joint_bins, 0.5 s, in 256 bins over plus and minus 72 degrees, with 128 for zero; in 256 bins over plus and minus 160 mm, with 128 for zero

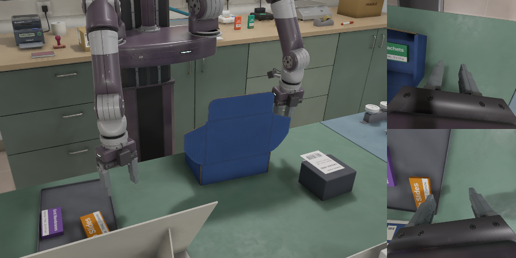R joints 12 61 18 72 5 26 -34, 526 -276 97, 5 2 -100, -32 95 1, 73. L joints 16 42 35 77 -6 34 -16, 429 309 136, -16 1 -99, 8 100 0, 34. Torso joints 825. Base. Camera 1343 -424 689, -81 36 -46, 40 92 1

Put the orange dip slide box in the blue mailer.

141 159 111 90 128 147 136 197 128 128 128 128 128 128 128 93 128 128 128 128
